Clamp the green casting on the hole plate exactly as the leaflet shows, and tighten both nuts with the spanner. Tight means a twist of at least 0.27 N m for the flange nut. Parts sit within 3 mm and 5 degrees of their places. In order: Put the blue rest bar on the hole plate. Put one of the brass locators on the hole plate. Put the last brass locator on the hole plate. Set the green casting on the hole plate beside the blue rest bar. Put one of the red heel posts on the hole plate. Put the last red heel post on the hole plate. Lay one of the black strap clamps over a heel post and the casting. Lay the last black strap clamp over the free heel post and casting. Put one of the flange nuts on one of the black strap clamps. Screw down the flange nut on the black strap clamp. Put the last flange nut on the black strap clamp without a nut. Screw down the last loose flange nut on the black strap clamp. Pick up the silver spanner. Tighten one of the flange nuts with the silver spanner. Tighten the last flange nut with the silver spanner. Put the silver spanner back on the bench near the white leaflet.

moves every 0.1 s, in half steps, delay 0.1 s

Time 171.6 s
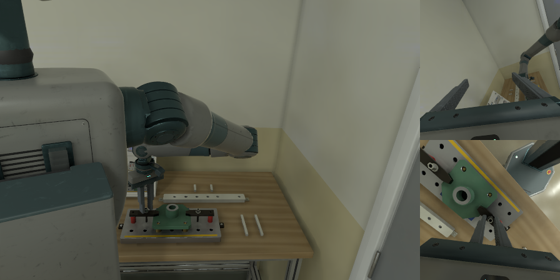C524 R447682485500600500431500428023e531601475 L352549482587507550544535417128e302614401

R499496497501360498500
R499496497500362500500
R501498498500362500500
R501498498500362500500
R499498497500360500500
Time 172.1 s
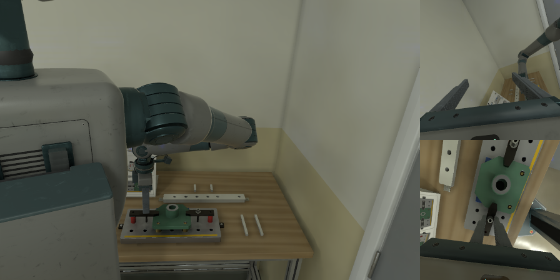C524 R447682485500600500532500405023e530595479 L352549482587507550544535417128e302614401

R499498497500362500500
R499498497502362501500
R499498497502362501500e491472518
R501496498500360500500
R501496498500360500500
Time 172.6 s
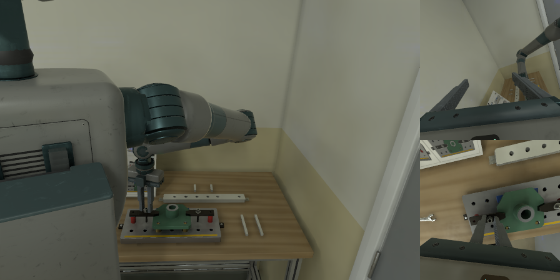C524 R447682485499600500600501496023e528588483 L352549482587507550544535417128e302614401

R499498497500362500500
R499498497500362500500
R499498497500370500497
R499498497500410500500
R499498497500456500497
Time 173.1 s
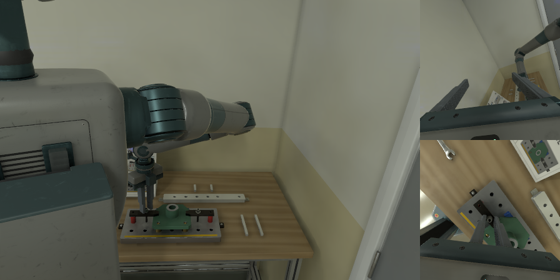C524 R447682485500600500560500580020e527584485 L352549482587507550544535417128e302614401

hold
R499498497500498500497
hold
R501498498502500501497
hold
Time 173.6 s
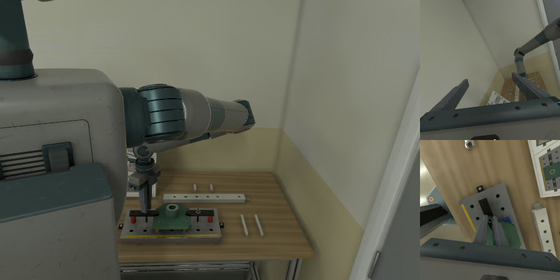C524 R447682485500600500543500590014e526584486 L352549482587507550544535417128e302614401

R503498499501500498497
hold
hold
hold
R501498498500550500500
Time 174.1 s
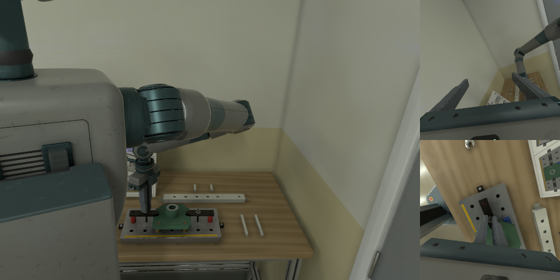C524 R447682485500600500543500590013e526584486 L352549482587507550544535417128e302614401

R501498498500598500500
R501498498500630500500
R501498498500638500500e504520491
R501498498500640500500
R501498498500640500500
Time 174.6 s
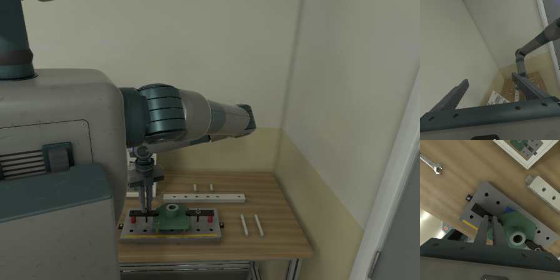C524 R447682485499600500591500542013e528587484 L352549482587507550544535417128e302614401

R503498499500638500500
R503498499500638500500
R503498499500638500500
R503498499500638500500
R503498499500640500500e498522489
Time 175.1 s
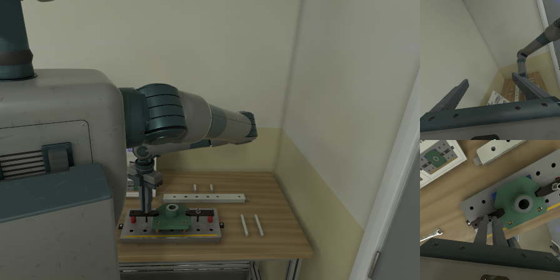C524 R447682485499600500572501431013e530593480 L352549482587507550544535417128e302614401

R503498499498640499500
R503498499498640499500
R503498499500638500500
R503498499500638500500
R503498499500638500500
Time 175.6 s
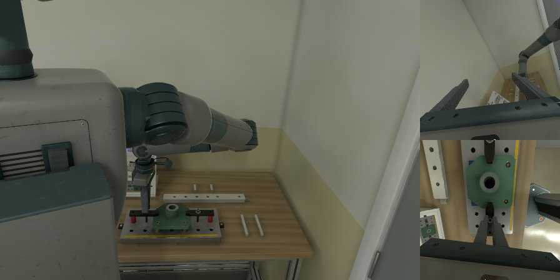C524 R447682485499600500482500402013e530598477 L352549482587507550544535417128e302614401

R501498498498640499500e496526488
R501498498498640499500
R501498498498638499500
R501498498500638500500
R501498498500638500500
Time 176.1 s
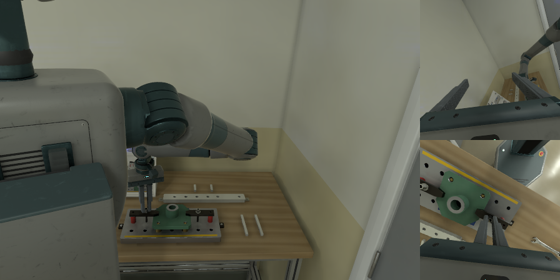C524 R447682485500600500405500470013e531604473 L352549482587507550544535417128e302614401

R501498498500636500500
R501498498500624500500e495528482
R501498498500608500500
R501498498500582500500
R501498498500558500500
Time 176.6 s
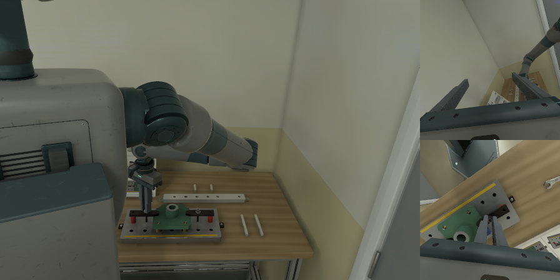C524 R447683485500600500424499565013e531611468 L352549482587507550544535417128e302614401

R501498498500532500500
R501498498500514500510
hold
hold
hold
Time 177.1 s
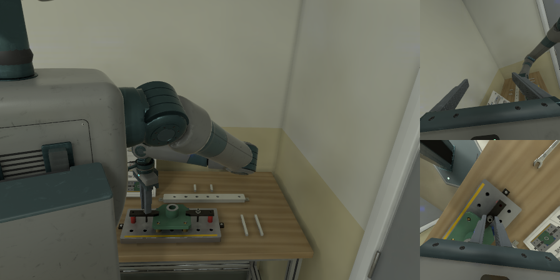C524 R447682485500600500444500583023e530613467 L352549482587507550544535417128e302614401

R499498497500490500500
R499498497500450500500
R499498497500406500500
R498498499502374501500e498466528
R499498497500364500500
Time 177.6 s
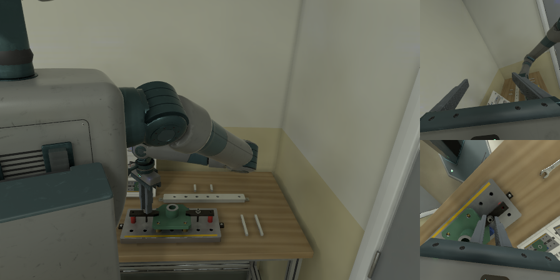C524 R447683485500600500418500557023e531609469 L352549482587507550544535417128e302614401

R501498498501362498500
R499498497501362498500
R499498497500362500500
R499496497500362500500
R501498498500362500500e496468521
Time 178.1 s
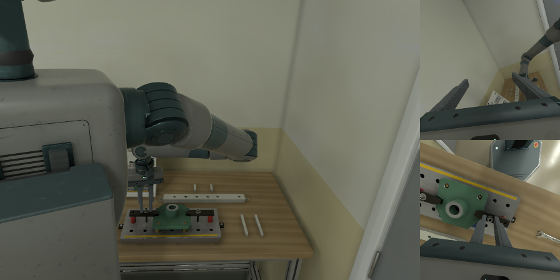C524 R447683485500600500411500454023e531602474 L352549482587507550544535417128e302614401

R499498497500360500500
R501498498500360500500
R499498497500362500500
R499498497500362500500
R499496497501362498500
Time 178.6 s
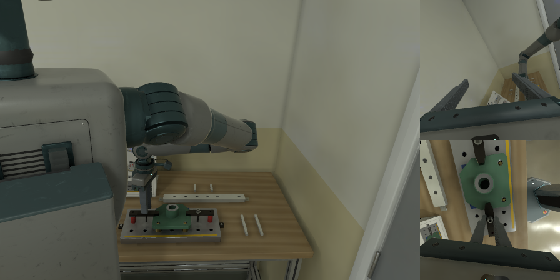C524 R447683485500600500489500401023e530597477 L352549482587507550544535417128e302614401

R501496498503362499500
R499498497502362501500e492472519
R499498497500360500500
R499498497500360500500
R501498498500362500500
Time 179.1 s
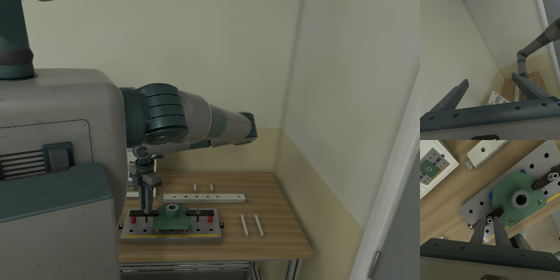C524 R447683485500600500589500454023e528590482 L352549482587507550544535417128e302614401

R501498498500362500500
R501498498500362500500
R499498497500362500500
R499496497500362500500
R499496497500368500497e487476516
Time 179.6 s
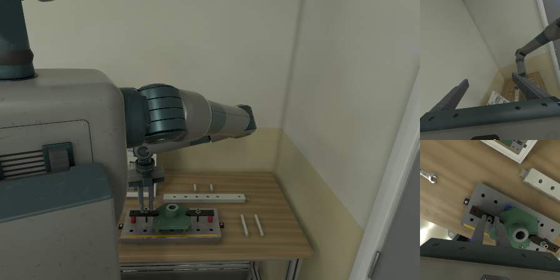C524 R447683485500600500588500548023e527587484 L352549482587507550544535417128e302614401

R499498497500408500500
R499498497500456500497
hold
R499498497500498500497
hold
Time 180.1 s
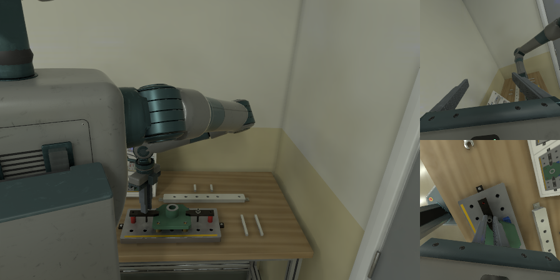C524 R447683485500600500543500590014e526583486 L352549482587507550544535417128e302614401

R501498498502500501497
hold
R500498500501502498497
hold
hold
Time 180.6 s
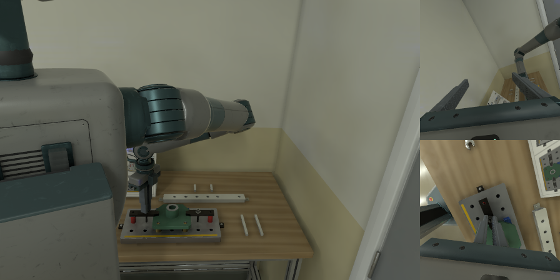C524 R447683485499600500543500590013e526583486 L352549482587507550544535417128e302614401

R500498500502500501500
hold
hold
hold
R500498500500548500500
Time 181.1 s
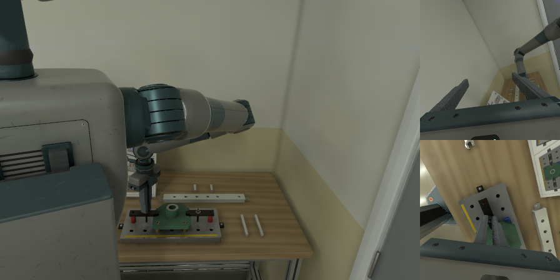C524 R447683485500600500543500590013e526584486 L352549482587507550544535417128e302614401

R500498500500598500500
R500498500500630500500
R500498500500638500500
R500498500500640500500
R502498501500640500500e505520489
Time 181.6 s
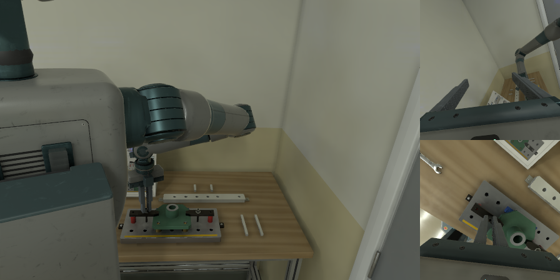C524 R447683485500600500590500543013e527587484 L352549482587507550544535417128e302614401

R502498501501640498500
R502498501501640498500
R502498501501640498500
R502498501502640501500
R503498499500640500500
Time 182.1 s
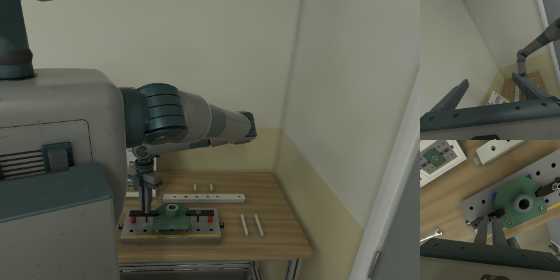C524 R447683485500600500572500431013e529593480 L352549482587507550544535417128e302614401

R503498499500640500500e501522488
R503498499501640498500
R503498499501638498500
R503498499500638500500
R503498499500638500500
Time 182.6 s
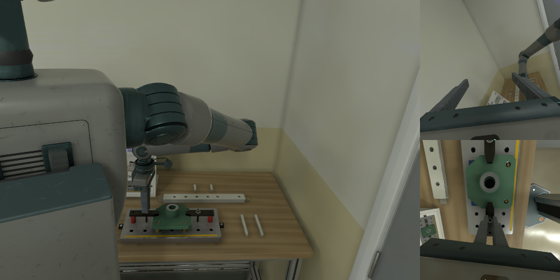C524 R447683485499600500483500402013e530598477 L352549482587507550544535417128e302614401

R503498499500640500500
R501498498498640499500e497526486
R501498498498640499500
R501498498500640500500
R501498498500638500500
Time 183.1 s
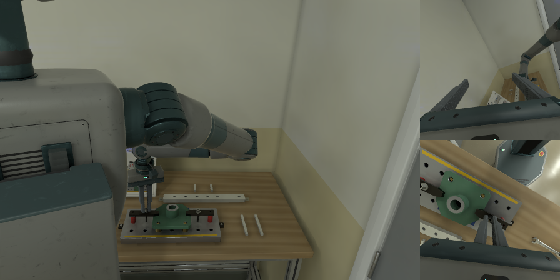C524 R447683485500600500405500470013e531604473 L352549482587507550544535417128e302614401

R501498498500636500500
R501498498500624500500e495528482
R501498498500608500500
R501498498500582500500
R501498498500558500500
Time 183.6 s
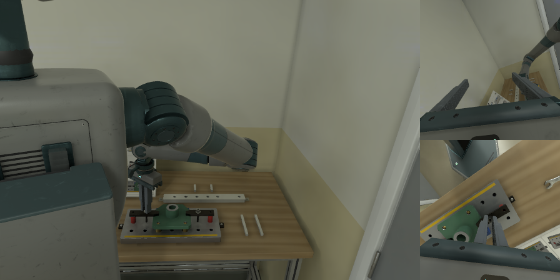C524 R447683485500600500424500565013e530610468 L352549482587507550544535417128e302614401

R501498498500532500500
R501498498500512500510
hold
hold
hold
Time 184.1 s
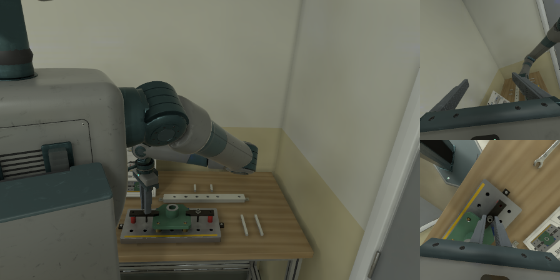C524 R447683485500600500444500583023e530612467 L352549482587507550544535417128e302614401

R499498497500492500500
R499498497500452500500
R499498497500406500500
R498498499502374501500
R499498497502364501500e497466527
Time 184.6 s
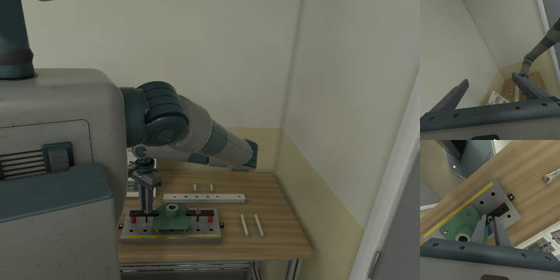C524 R447683485500600500412499548023e531609469 L352549482587507550544535417128e302614401

R499498497501362498500
R499498497501362498500
R499498497500362500500
R501498498500362500500
R501496498500362500500
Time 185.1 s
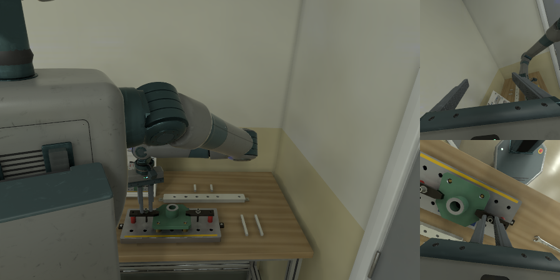C524 R447683485500600501417500444023e531602474 L352549482587507550544535417128e302614401

R499498497500360500500e492470523
R499498497500360500500
R499498497501362498500
R499498497501362498500
R499496497500362500500
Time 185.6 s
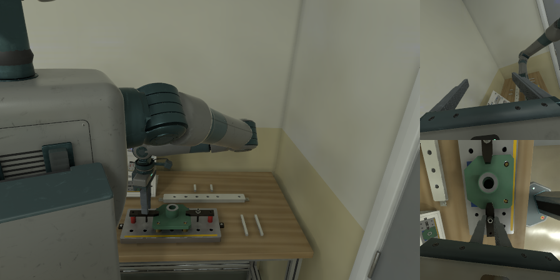C524 R447683485500600500500500400023e530597478 L352549482587507550544535417128e302614401

R501496498500362500500
R501498498500362500500
R502498497500360500500e491472518
R499498497500360500500
R499498497502362501500
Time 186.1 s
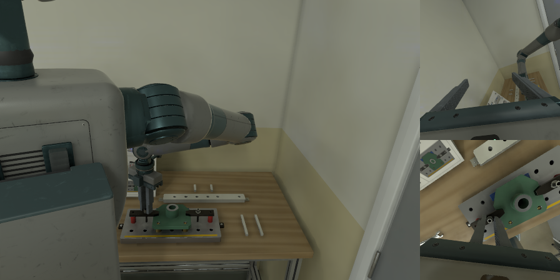C524 R447683485500600500589500454023e529592481 L352549482587507550544535417128e302614401

R499498497502362501500
R501498498500362500500
R499498497500360500500
R498498499500362500500
R499498497500370500497e486474517
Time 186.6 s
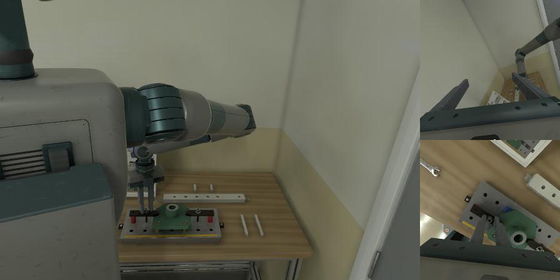C524 R447683485500600500582500558023e527587484 L352549482587507550544535417128e302614401

R499496497500410500497
R499496497500456500497
hold
R499498497500498500497
hold
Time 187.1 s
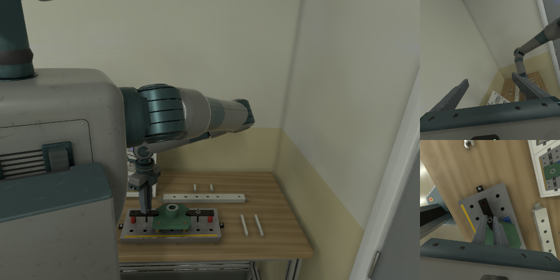C524 R447683485500600500543500590014e526583486 L352549482587507550544535417128e302614401

R501498498500500500497
hold
R500498500503500499497
hold
hold
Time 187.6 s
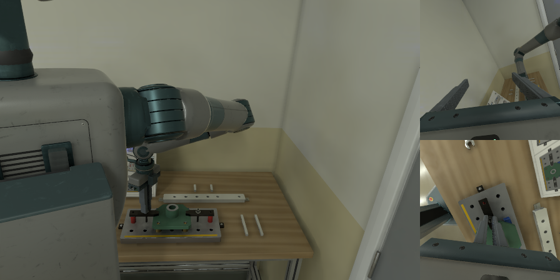C524 R447683485500600500543500590013e526583486 L352549482587507550544535417128e302614401

R500498500500500500500
hold
hold
hold
R501498498500550500500
R501498498500598500500
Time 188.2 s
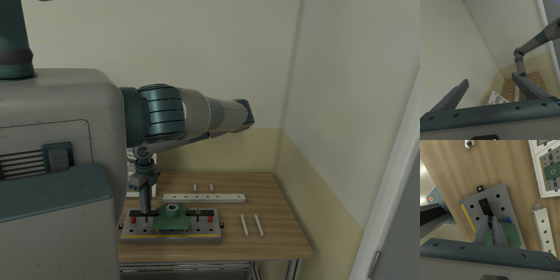C524 R447683485500600500544500590013e526583486 L352549482587507550544535417128e302614401

R500498500500630500500
R500498500500638500500
R500498500500640500500
R502498501500640500500
R502498501500638500500
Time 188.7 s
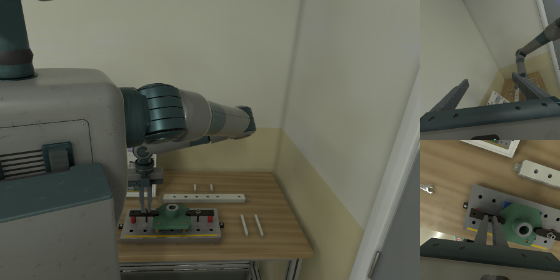C524 R447683485500600500599500511013e527588483 L352549482587507550544535417128e302614401

R502498501501638498500
R502498501501640498500e501520491
R502498501501640498500
R503498499501640498500
R503498499500638500500
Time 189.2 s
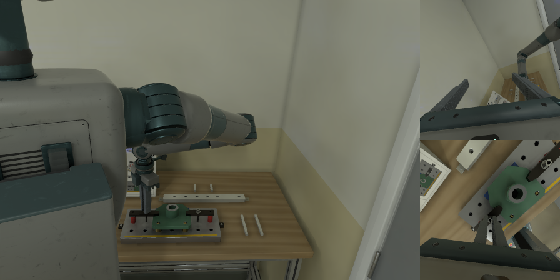C524 R447683485500600500555500417013e529593480 L352549482587507550544535417128e302614401

R503498499500638500500
R503498499500638500500
R503498499501640498500
R503498499501640498500e497526486
R503498499500640500500
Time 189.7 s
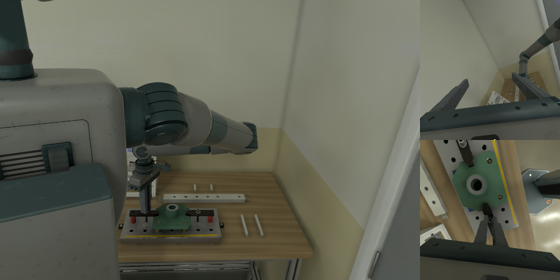C524 R447683485499600500442500418013e530600475 L352549482587507550544535417128e302614401

R501500498500638500500
R501500498500638500500
R501500498498638499500
R501500498500638500500e497528483
R501500498500636500500
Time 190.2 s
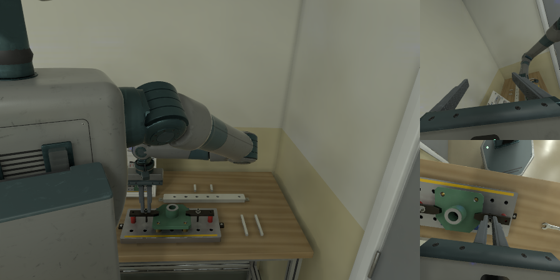C524 R447683485500600500401500513013e531607471 L352549482587507550544535417128e302614401

R501500498500624500500
R501500498500608500500
R501500498500582500500
R501498498500558500500
R501498498500532500500
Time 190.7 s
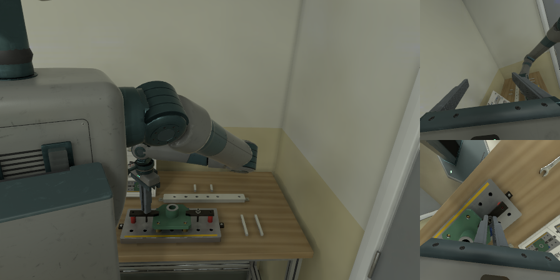C524 R447683485500600500436500577013e530612467 L352549482587507550544535417128e302614401

R501498498500514500510
hold
R499500497500492500500
R499498497500450500500
R499498497500406500500
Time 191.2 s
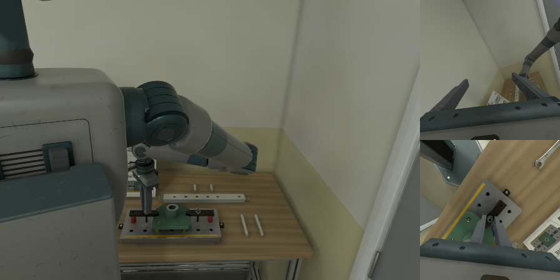C524 R447683485500600500441500581023e530613467 L352549482587507550544535417128e302614401

R498496499502374501500e500464529
R499498497500364500500
R501498498500362500500
R501498496500362500500
R499498497500360500500
